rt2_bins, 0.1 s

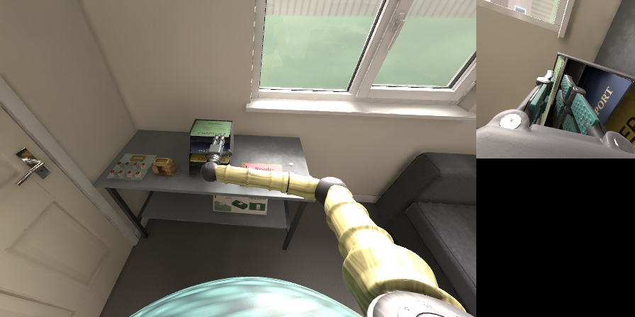R 913 -70 218, 96 -28 0, 0 0 -100, 16. Base. Head -11 43. Camera 132 -16 808, 72 -14 -68, -19 -98 0

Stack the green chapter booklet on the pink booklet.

0 133 126 128 128 128 128 219 128 128 128 128 128
